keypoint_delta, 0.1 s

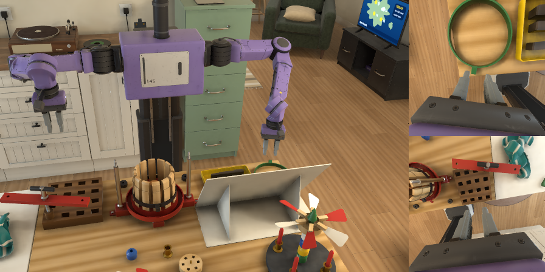R -468 687 1052, 0 100 0, -97 0 -23, 26. L 315 956 1318, -1 99 -11, -100 -1 4, 34. Base. Camera 1019, 2 56 83, 100 -3 0

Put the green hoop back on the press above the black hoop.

R500500499 L507513502501501502501500501
